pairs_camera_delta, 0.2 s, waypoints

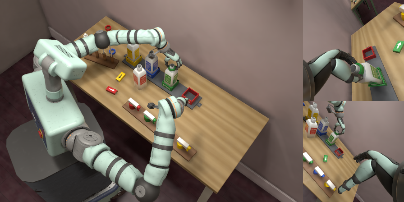R 105 44 1209, 0 52 85, 57 -70 43, 81, tips 13 -10 103, 18 89 104, 3 90 105. L 106 -176 1526, -2 53 85, -97 -22 12, 33, tips 12 -16 105, 20 -61 105, 6 -62 105. Base. Camera 1385, 0 -52 -85

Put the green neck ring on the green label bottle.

R: position x=+0 y=+0 z=+0 rotation rx=+0.0 ry=+0.1 rz=+0.0 thumb thumb_x=+0 thumb_y=+0 thumb_z=+0 index index_x=+0 index_y=+0 index_z=+0 middle middle_x=+0 middle_y=+0 middle_z=+0 | L: position x=+1 y=+2 z=+3 grip=-15 thumb thumb_x=+1 thumb_y=-14 thumb_z=-2 index index_x=-1 index_y=+6 index_z=-2 middle middle_x=+0 middle_y=+7 middle_z=-2
